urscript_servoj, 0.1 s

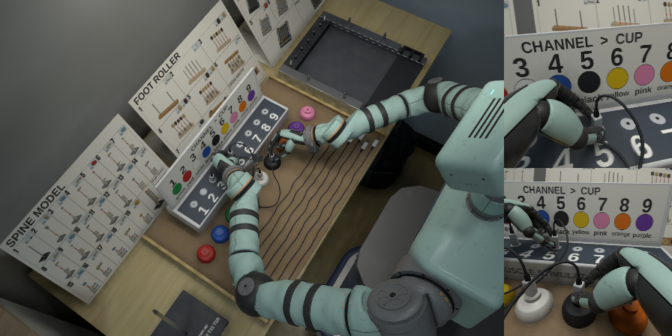R joints 33 38 -52 100 14 -43 116, 521 -69 56, 23 67 -70, 97 -24 9, 3, tips 15 29 105, 13 51 106, 6 38 52. L joints 59 31 -69 74 25 -35 119, 620 9 79, 19 -65 -74, -98 -19 -9, 6, tips 13 -26 104, 13 -53 105, 5 -37 59. Torso joints 277. Base. Camera 161 461 1273, 29 -34 -90, -83 -56 -5
servoj([0.5679, 0.6674, -0.9003, 1.7381, 0.2491, -0.7521, 2.0262]) # right
rq_move(244) # right
set_thumb([0.015, 0.029, 0.105]) # right
set_index([0.013, 0.051, 0.106]) # right
set_middle([0.006, 0.038, 0.052]) # right
servoj([1.0347, 0.5348, -1.1980, 1.2937, 0.4399, -0.6099, 2.0819]) # left
rq_move(235) # left
set_thumb([0.013, -0.026, 0.104]) # left
set_index([0.013, -0.053, 0.105]) # left
set_middle([0.005, -0.037, 0.059]) # left
set_torso([0.277])
set_base([0.000, 0.000, 0.0000])

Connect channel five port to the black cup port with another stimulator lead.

servoj([0.5661, 0.6736, -0.8981, 1.7472, 0.2541, -0.7560, 2.0265]) # right
rq_move(232) # right
set_thumb([0.014, 0.024, 0.104]) # right
set_index([0.013, 0.056, 0.106]) # right
set_middle([0.006, 0.037, 0.054]) # right
servoj([1.0366, 0.5450, -1.1983, 1.3046, 0.4486, -0.6126, 2.0796]) # left
rq_move(211) # left
set_thumb([0.012, -0.020, 0.104]) # left
set_index([0.013, -0.057, 0.105]) # left
set_middle([0.005, -0.037, 0.061]) # left
set_base([0.000, 0.000, 0.0002])
